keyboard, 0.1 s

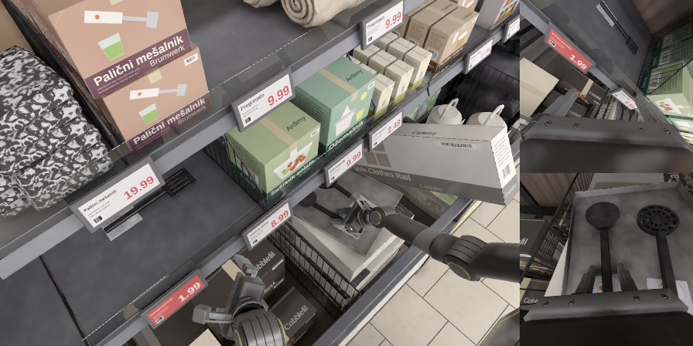R 211 1227 667, -57 71 42, 59 0 81, 40. L -107 784 267, -34 69 64, 35 -54 76, 110. Camera 2039, -5 81 58, 100 6 0

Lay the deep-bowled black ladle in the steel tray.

R> z10
